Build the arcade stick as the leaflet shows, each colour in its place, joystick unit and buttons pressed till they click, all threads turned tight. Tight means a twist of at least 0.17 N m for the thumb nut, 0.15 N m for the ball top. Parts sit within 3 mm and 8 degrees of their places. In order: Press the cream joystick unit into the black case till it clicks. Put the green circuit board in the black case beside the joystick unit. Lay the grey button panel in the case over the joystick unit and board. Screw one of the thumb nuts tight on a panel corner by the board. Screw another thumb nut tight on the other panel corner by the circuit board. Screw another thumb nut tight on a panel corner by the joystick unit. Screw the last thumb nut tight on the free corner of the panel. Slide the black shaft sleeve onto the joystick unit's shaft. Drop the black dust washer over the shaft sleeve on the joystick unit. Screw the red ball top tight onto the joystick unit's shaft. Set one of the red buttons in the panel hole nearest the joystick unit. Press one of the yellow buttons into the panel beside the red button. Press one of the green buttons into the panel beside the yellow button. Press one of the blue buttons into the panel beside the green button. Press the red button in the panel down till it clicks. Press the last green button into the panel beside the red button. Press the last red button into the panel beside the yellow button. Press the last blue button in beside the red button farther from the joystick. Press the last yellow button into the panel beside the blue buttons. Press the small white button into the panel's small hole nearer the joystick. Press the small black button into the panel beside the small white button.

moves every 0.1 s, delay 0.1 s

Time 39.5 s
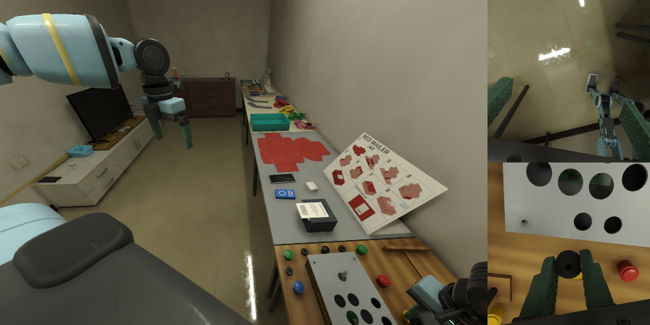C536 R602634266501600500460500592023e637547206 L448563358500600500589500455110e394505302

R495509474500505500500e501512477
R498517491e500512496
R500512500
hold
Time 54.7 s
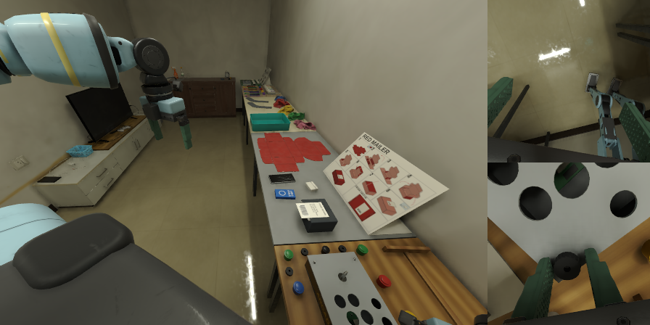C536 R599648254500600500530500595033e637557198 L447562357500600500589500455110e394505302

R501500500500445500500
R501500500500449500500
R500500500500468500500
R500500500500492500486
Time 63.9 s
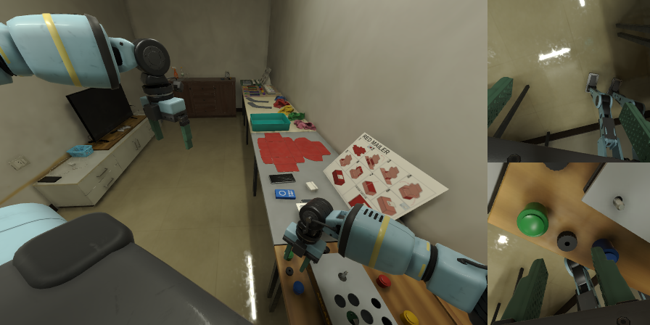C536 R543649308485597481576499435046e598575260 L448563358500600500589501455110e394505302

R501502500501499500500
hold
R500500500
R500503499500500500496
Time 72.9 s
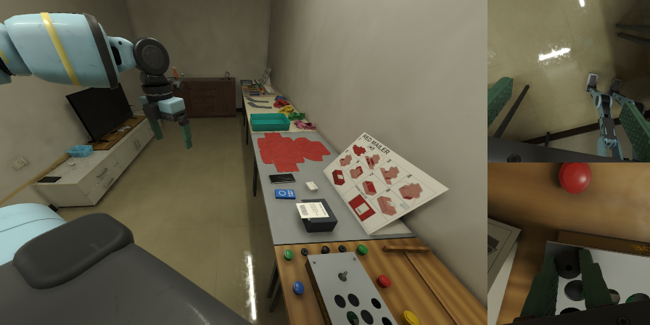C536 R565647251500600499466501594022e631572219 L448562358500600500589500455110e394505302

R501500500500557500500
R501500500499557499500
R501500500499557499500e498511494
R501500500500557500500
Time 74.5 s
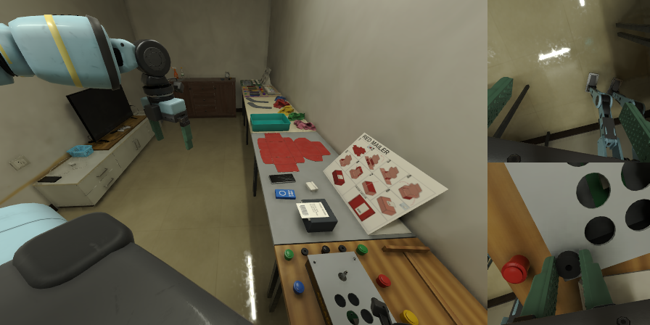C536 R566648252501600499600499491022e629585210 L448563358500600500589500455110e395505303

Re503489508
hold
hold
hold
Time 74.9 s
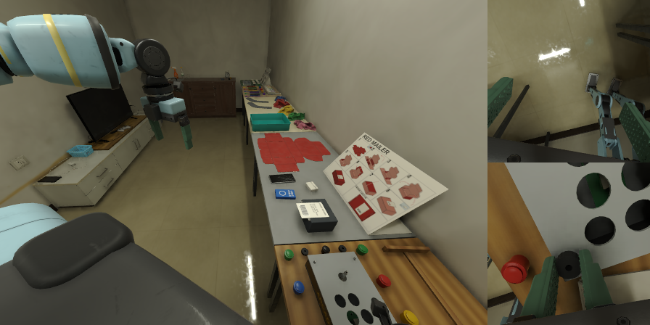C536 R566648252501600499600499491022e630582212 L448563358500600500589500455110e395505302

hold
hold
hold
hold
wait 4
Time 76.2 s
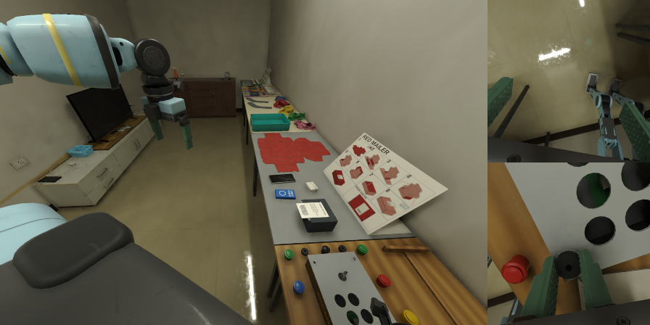C536 R566648252501600499600499491022e630582212 L448563358500600500589500455110e395505302

hold
hold
hold
hold
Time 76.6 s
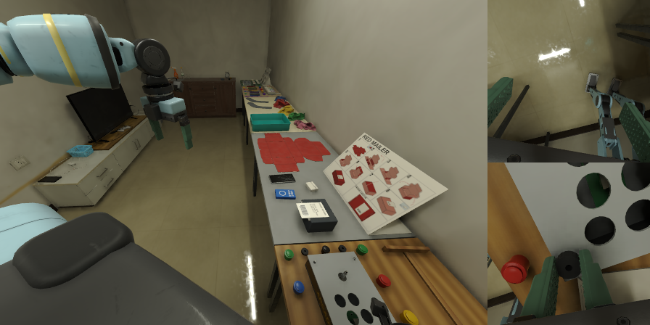C536 R566648252501600499600499491022e630582212 L448563358500600500589500455110e395505302

hold
hold
Re502490507
Re504481513
R501501500500500500500e504478515
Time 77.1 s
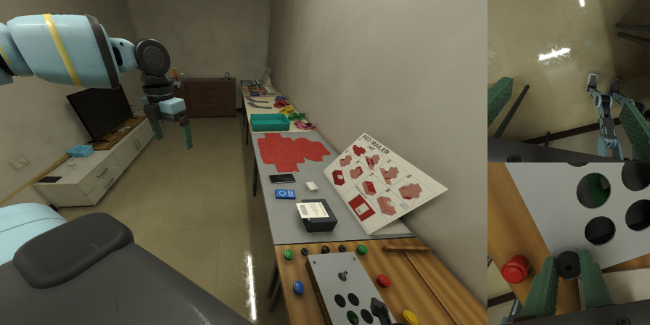C536 R565648252501600499600499491022e630580213 L448563358500600500589500455110e394505302

Re503478515
Re502477516 L500501500
Re500477517
Re499477517
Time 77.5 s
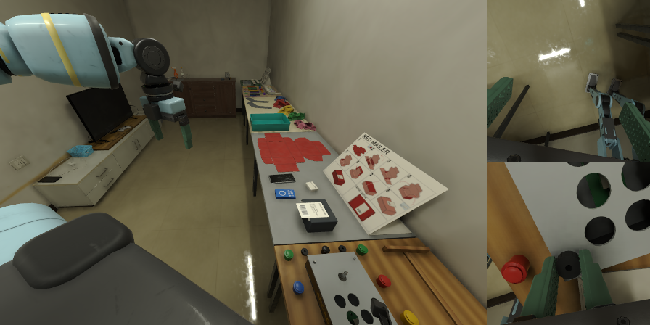C536 R565648251500600500600500491022e631570220 L448563358500600500589500455110e394505302

Re497476517
R502501500e496475518
Re495477517
hold
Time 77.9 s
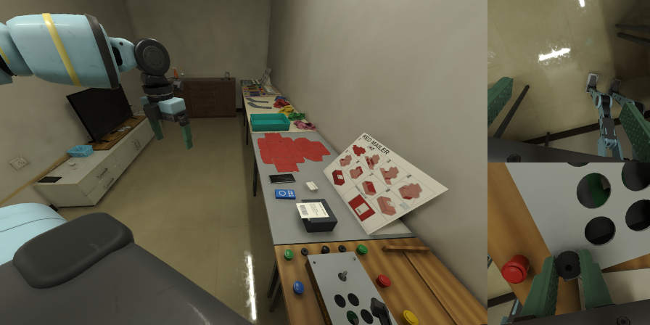C536 R565648252500600500600500491022e630560227 L448563358500600500589500455110e394505302

hold
hold
R502501500500477500511e497491507
R502501500500453500500
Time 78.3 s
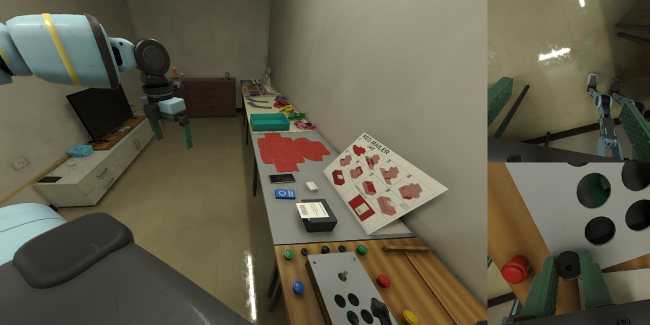C536 R565648252500600500600500495022e629557230 L448563358500600500589500455110e394505302

R501501500500445500500e493481515
R500500500500445500500
R500500500500445500500e489479517
R500500499499445500500
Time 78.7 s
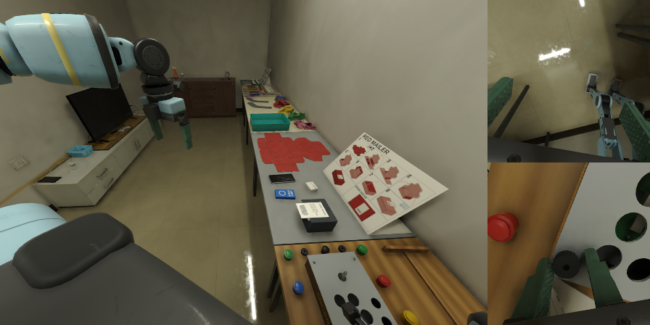C536 R565648252500600500571500570033e626549236 L448563358500600500589500455110e394505302

R500500500499445500500e485478519
R500501500500445501500
R500500500500445501500e490486511
R500500499500445500500e495495505
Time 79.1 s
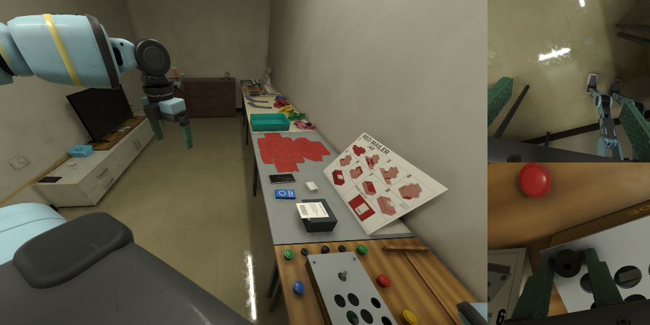C536 R566648252500600500495500600033e621540244 L448563358500600500589500455110e394505302

R500500500500445500500e499499501
R500500500500445500500e500500500
R500501500500446500500e500501501
R500501500499446500500e500501501
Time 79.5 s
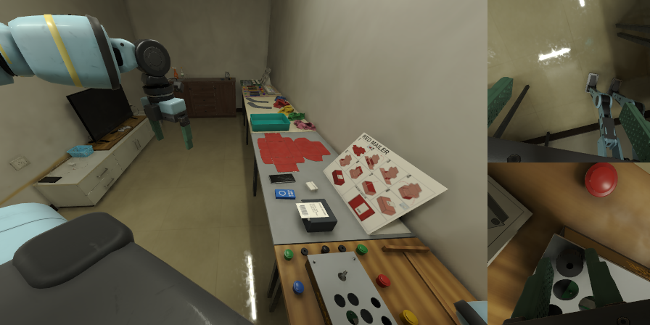C536 R566648252500600500422500563033e619539245 L448563358500600500589500455110e394505302

R500500500499445500500e500500500
R500500500500445501500e500500499
R500500499500445501500e501500499
R500500500500445500500e501501500
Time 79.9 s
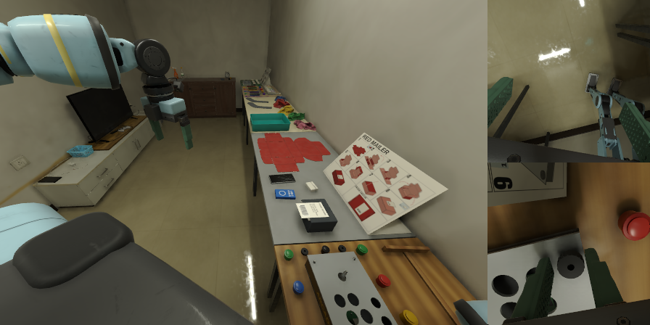C536 R566648252500600499401500484033e619539245 L448563358500600500589500455110e394505302

R500500501500445500500e500500500
R500500500500445500500e500500500
R500500499500445500500e500500500
R500501499500447500500e500501501
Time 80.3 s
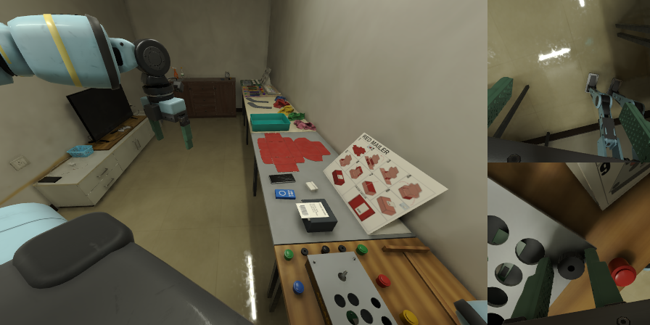C536 R566648252500600499446500416033e619539245 L448563358500600500589500455110e394505302

R499500500500464500500
R499500500500486500500
Re501501499
hold
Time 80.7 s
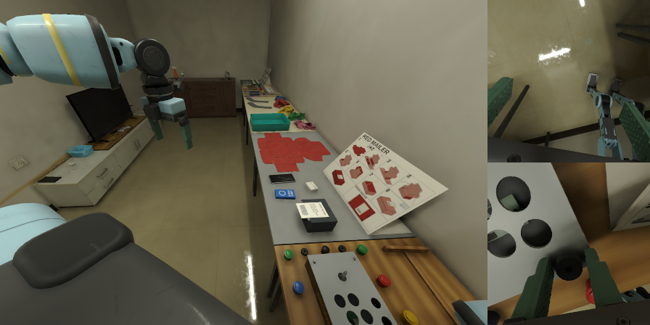C536 R565648251501600500486500401033e618538246 L448563358500600500589500455110e394505302

hold
R500500500
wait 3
R500500499
hold
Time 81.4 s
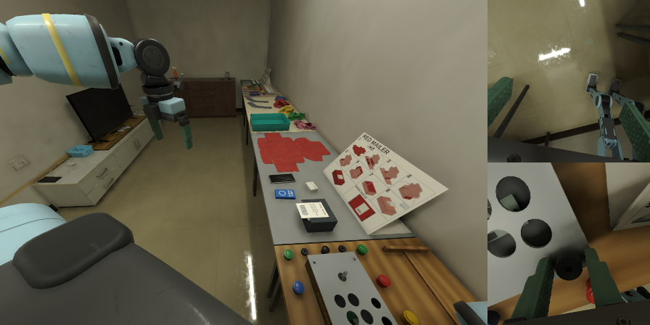C536 R565648251501600500485500401033e619539245 L448563358500600500589500455110e394505302

hold
hold
R499500500500521500486
R499500500500542500500
R499501500500550500500e524539468
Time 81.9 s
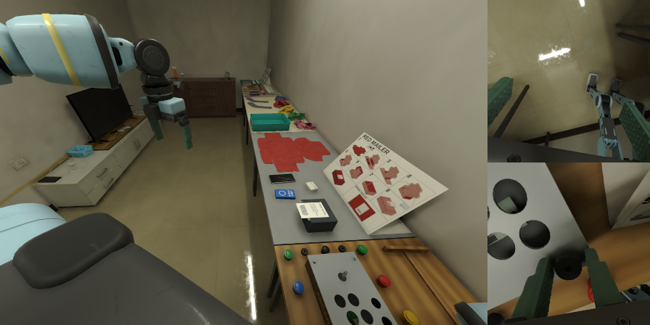C536 R565648251501600500473500404031e620540244 L448563358500600500589500455110e394505302

R499500500500551500500e526552458
R500500500500551500500
R500500500500550500494
R500500500500550500500
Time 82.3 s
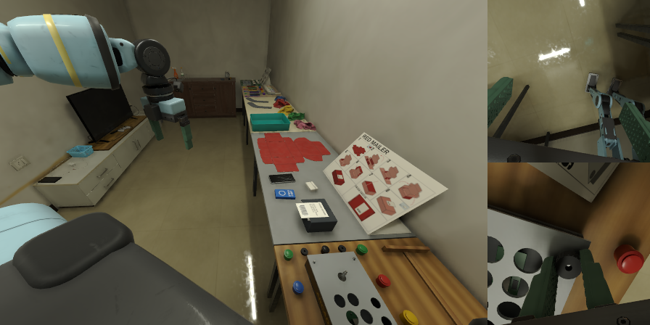C536 R565648252501600499419500441024e629557231 L448563358500600500589501455110e394505302

R500500500500550500500
R500500500500550500500
R500500500500547500500
R500500500500529500500
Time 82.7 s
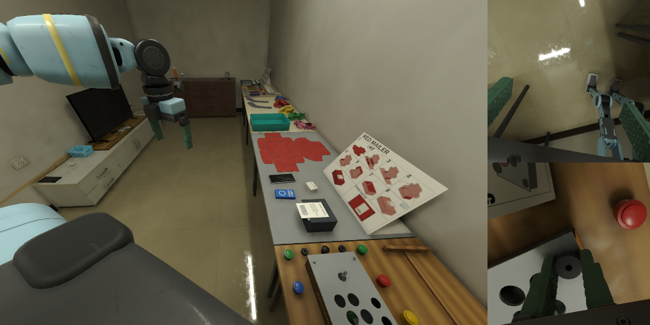C536 R565648251500600499401501514024e631565224 L448563358500600500589500455110e394505302

R500500500500506500510
R500500500500477500509
R500500500500454500500e498486512
R499500499500445500500
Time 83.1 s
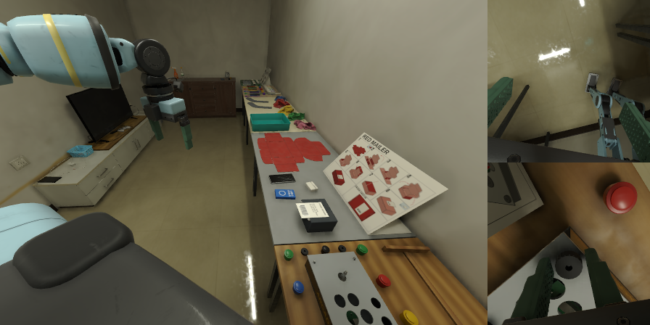C536 R565648252500600499406501533033e631566223 L448563358500600500589500455110e394505302

R499500500500443500500
R500500500500443500500e496481514
R501500500500443500500
R501500500500443500500
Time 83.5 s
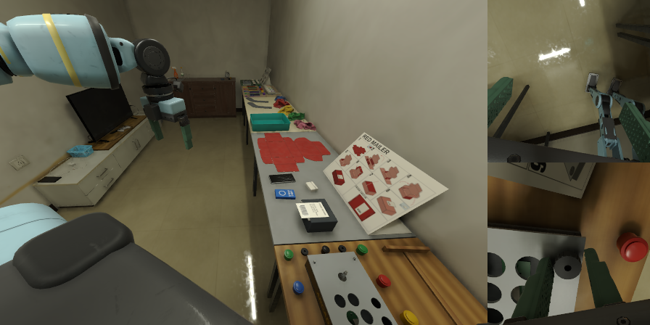C536 R565648251501600500413500451033e629558229 L448563358500600500589500455110e394505302

R500500500500447500500
R500500500500467500500
R500500500500492500487
R500500500500522500500e502506496
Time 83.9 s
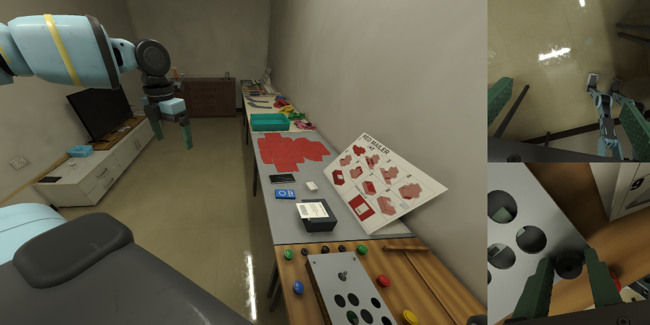C536 R565648251501600500467500406033e627552234 L448563358500600500589500455110e394505302

R500500500500546500500
R500500500500556500500
R500500500500558500500
R500500500500557500495e504516487
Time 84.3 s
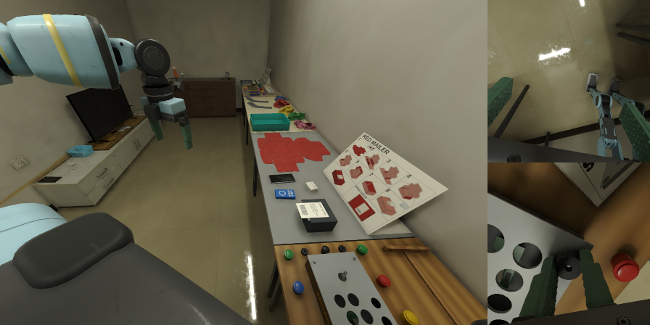C536 R565648251501600500422500438023e629557230 L448563358500600500589500455110e394505302

R500500500500557500500
R500500500500557500500
R500500500500553500500
R500500500500533500500
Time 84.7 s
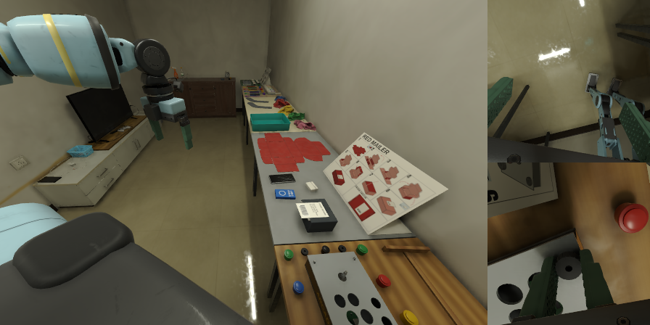C536 R565648251500600500402501520023e631565224 L448563358500600500589500455110e394505302

R500500500500508500510
R500500500500478500500e499491507
R500500500500454500500
R500500500500444500500
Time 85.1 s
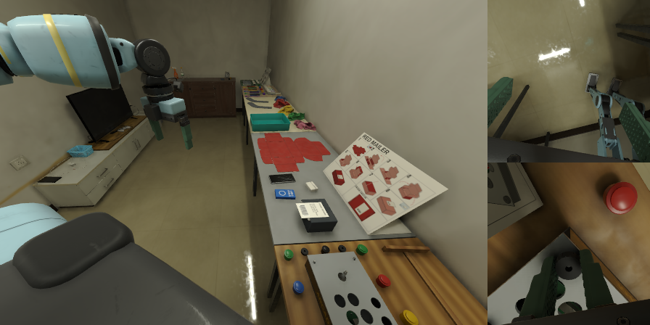C536 R565648251500600500406501534023e631566224 L448563358500600500589500455110e394505302

R500499500500443500500
R500499500500443500500e496481515
R500500500500442500500
R500500500500443500500
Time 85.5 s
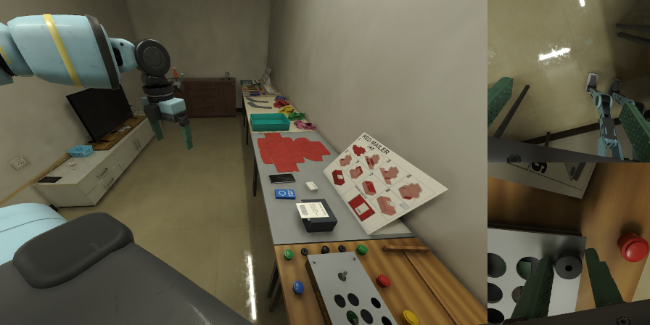C536 R565648251501600500413500451033e629559229 L448563358500600500589501455110e394505302

R500500500499447500500
R500500499499467500500
R500500500500493500486
R500500500500523500500e502506495
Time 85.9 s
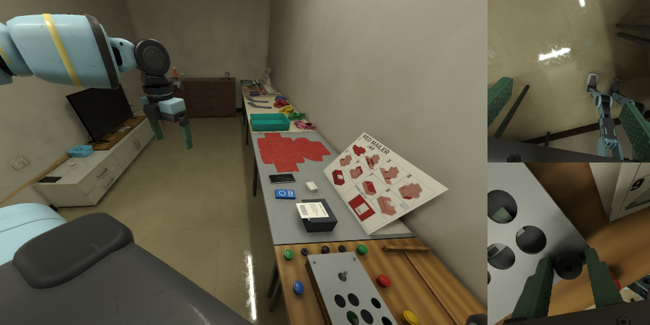C536 R565648251501600499467499406033e627552234 L448563358500600500589500455110e394505302

R500500500500546500500
R500500500500555500500
R500500500500557500500
R500500500500557500494
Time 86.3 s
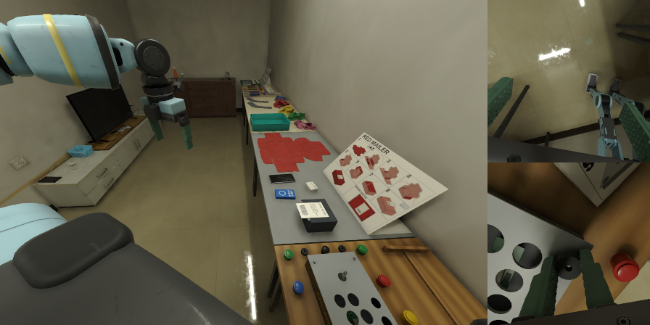C536 R565648251500600499422500438024e629557230 L448563358500600500589500455110e394505302

R500500500500557500500e503515488
R500500500500558500500
R500500500500554500500
R500500500500533499500
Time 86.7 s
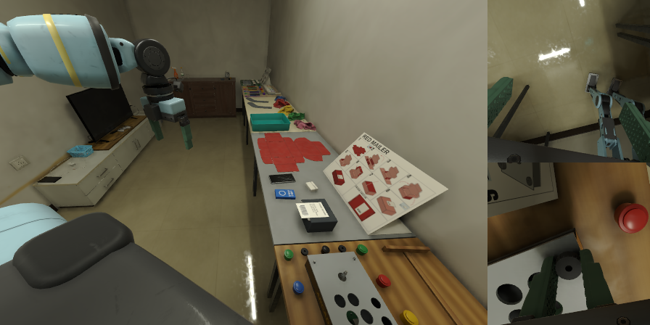C536 R565648251500600499400500509024e631565224 L448563358500600500589500455110e394505302

R500500500500507500510
R500500500500477500509
R500500500500454499500e498485513
R500500500500445500500
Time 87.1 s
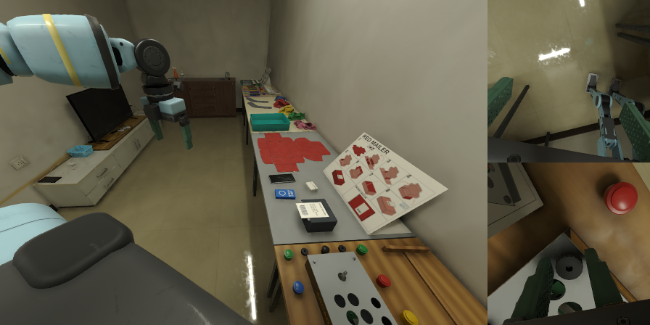C536 R565648251500600500406500533033e631566223 L448563358500600500589500455110e394505302

R500499500500443500500
R500500499500443500500
R500500500500443500500e494480517
R500500500500443500500
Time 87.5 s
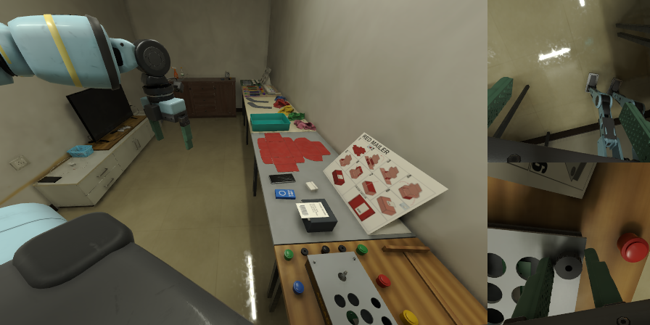C536 R565648251500600500413500450033e630559229 L448563358500600500589500455110e394505302

R500500500499447500500
R500500500499467500500
R500500500500492500487
R500500500501523500500
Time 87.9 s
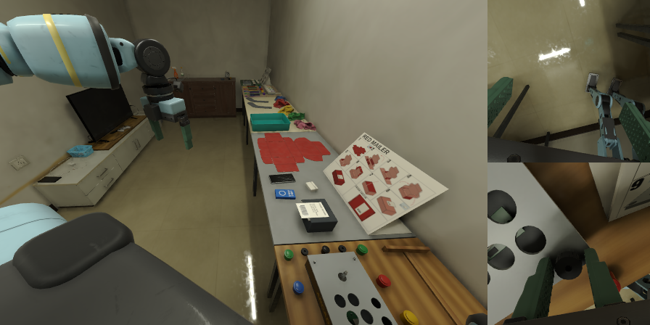C536 R565648251500600499467499406033e627551235 L448563358500600500589500455110e394505302

R500500500500546500500
R500500500500555500500
R500500500500557500494e505517487
R500500500500558500500
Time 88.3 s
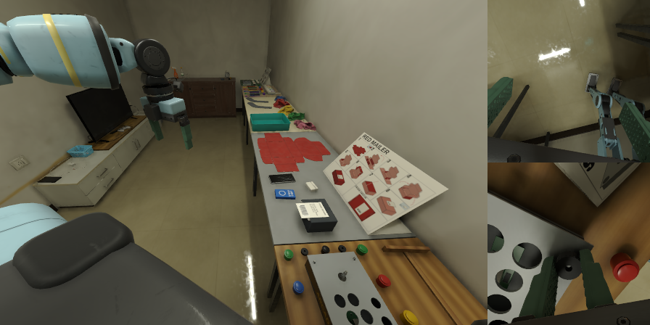C536 R565648251500600500422500437024e629558230 L448563358500600500589500455110e394505302

R500500500500558500500
R500500500500557500500
R500500500500553500500
R500499500500533500500e500506495
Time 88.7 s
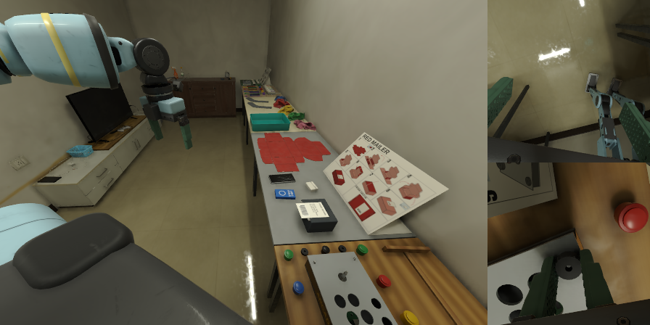C536 R565648251500600500402500520023e631565224 L448563358500600500589500455110e394505302

hold
hold
hold
hold
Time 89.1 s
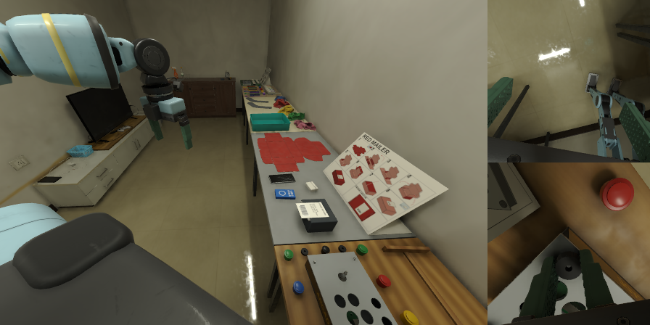C536 R565648251500600500412500547023e631567222 L448563358500600500589500455110e394505302

hold
hold
R500498500
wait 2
R500498500500476500510
R500498500500452500500
R500499500500444500500
R500501499499443500500e496482515
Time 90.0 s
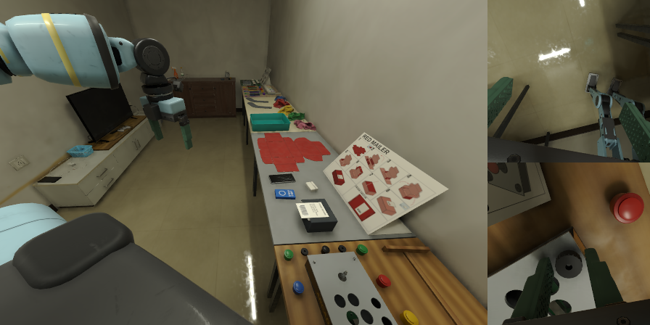C536 R565648251500600500401500514033e631564224 L448563358500600500589500455110e394505302

R500501499499443500500
R500500500500443500500
R500500500500443500500e494481516
R500499500500447500500
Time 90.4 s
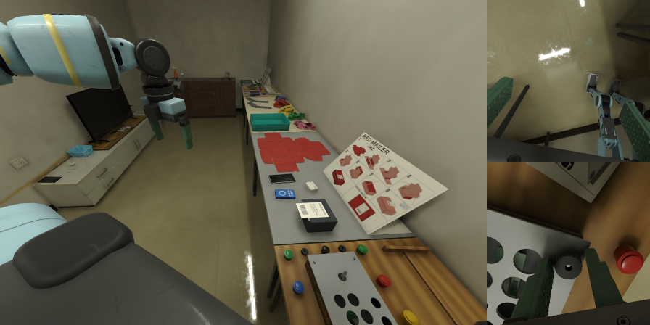C536 R565648251500600499426500433033e629557230 L448563358500600500589500455110e394505302

R500500500500467500500
R500500500500492500486
R500500500500522500500
R500500500500546500500
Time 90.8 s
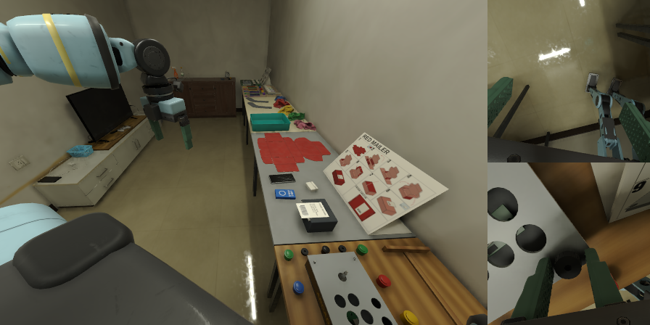C536 R565648251501600499467500406033e627552234 L448563358500600500589500455110e394505302

R500500500500556500500
R500500500500558500500e505517486
R500500500500558500495
R500500500500557500500
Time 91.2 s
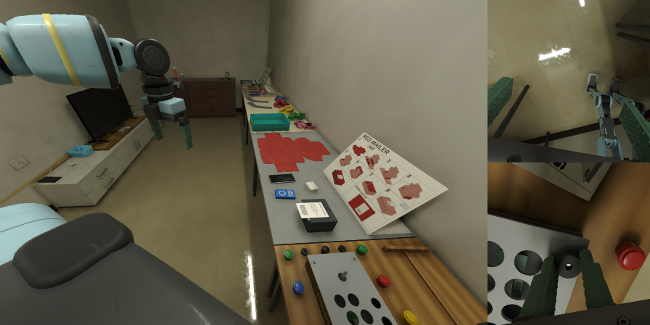C536 R565648251500600499410500456023e630559228 L448563358500600500589500455110e394505302

R500500500500557500500
R500500500500553500500e501513490
R500500500500533500500
R500500500500508500510
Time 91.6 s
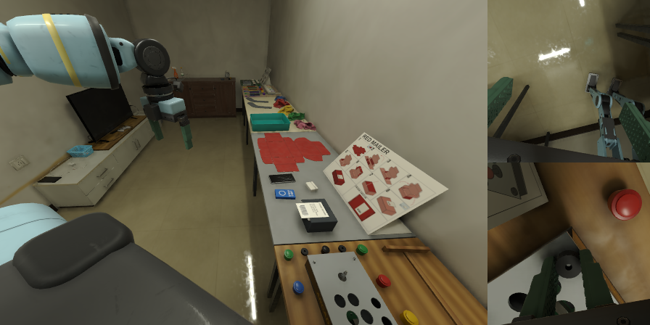C536 R565648251500600500408500538023e631567223 L448563358500600500589500455110e394505302

R500500500500477500500
R500500500500453500500
R500500500500444500500e497483514
R500500500500443500500
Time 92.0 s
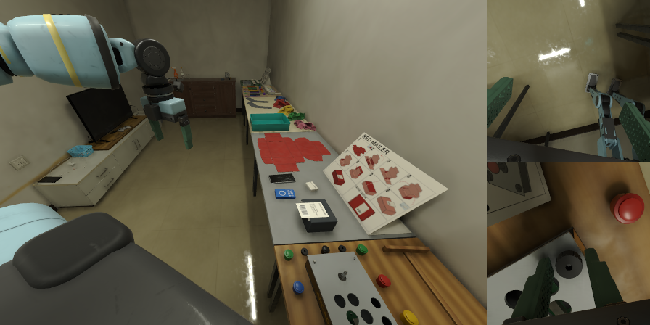C536 R565648251500600500403500524033e631565224 L448563358500600500589500455110e394505302

R500500500500443500500
R500500499500442500500
R500500499500442500500e493480517
R500500500500447500500
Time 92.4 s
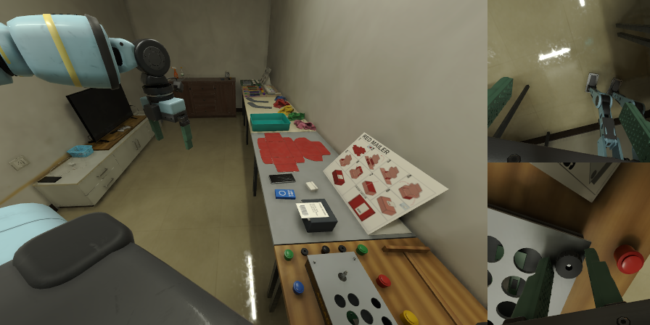C536 R565648251500600500427500432033e629557230 L448563358500600500589501455110e394505302

R500499500500467500500
R500499500500493500486
R500500500500523500500
R500500500500546500500
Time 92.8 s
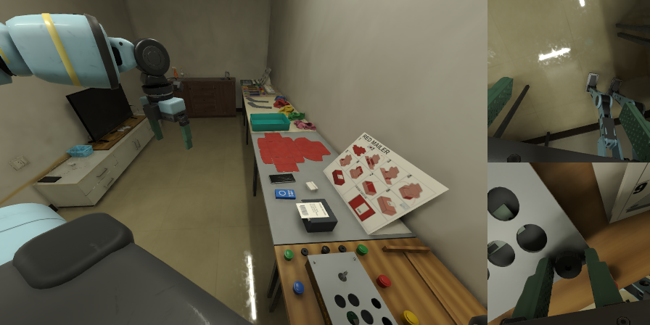C536 R565648251500600500467500405028e627552234 L448563358500600500589500455110e394505302

R500500500500556500500
R500500500500558500500e504517487
R500500500500558500496
R500500500500557500500
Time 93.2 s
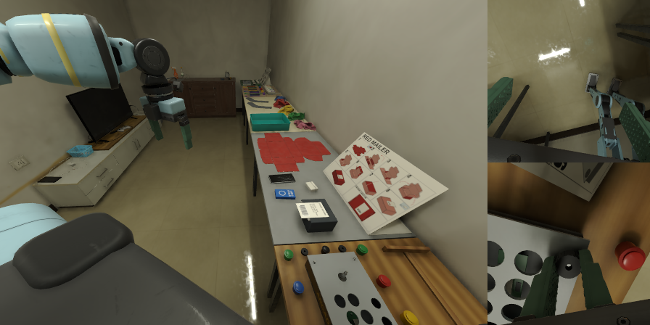C536 R565648251501600500410500456022e630559228 L448563358500600500589500455110e394505302

R500500500500557500500
R500500500500554500500e501514490
R500500500500534500500
R500500500500507500510
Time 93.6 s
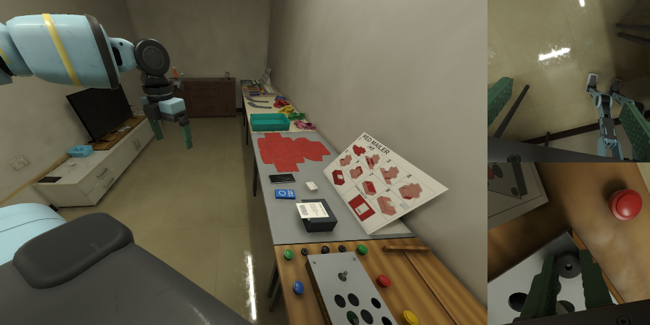C536 R565648251501600500408501539022e631567223 L448563358500600500589500455110e394505302

R500500500500477500500
R500500500500454500500
R500500500500444500500e498483513
R500500500499442500500
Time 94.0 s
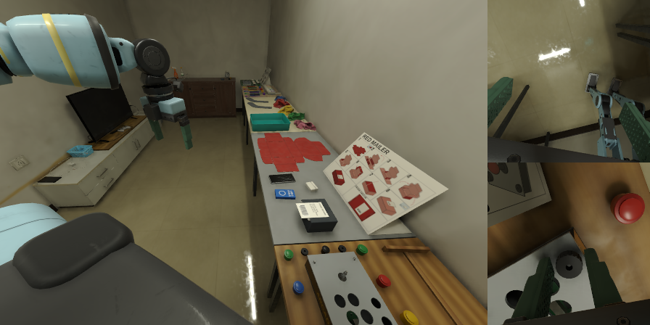C536 R565648251501600500401501513032e631565224 L448563358500600500589500455110e394505302

R500500500499442500500
R500500500500443500500e495481514
R500500500500443500500
R500500500500447500500
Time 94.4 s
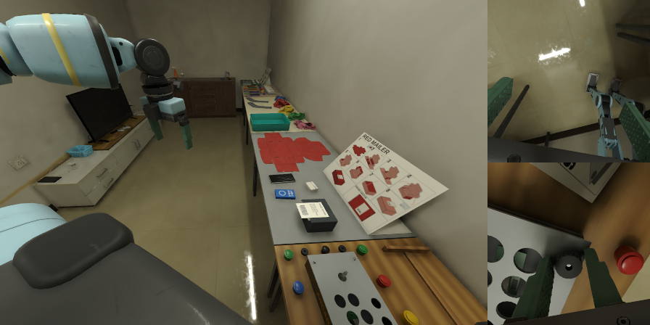C536 R565648251501600500427500432032e629557230 L448563358500600500589500455110e394505302

R500500500500467500500
R500500500500492500487
R500500499499523500500
R500500500500547500500e506514488
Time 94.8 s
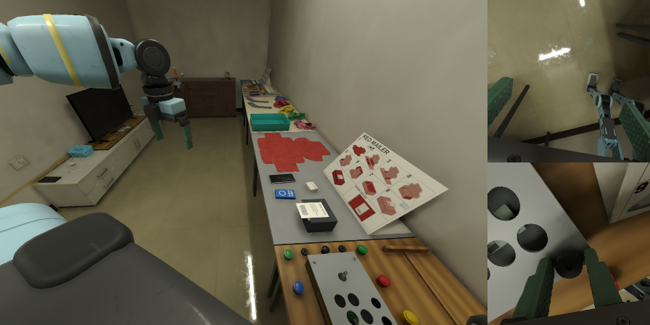C536 R565648251501600500469500405032e627552234 L448563358500600500589500455110e394505302

R500500500500556500500
R500500500500557500500
R500500500500558500496
R500500500500558500500e503516488
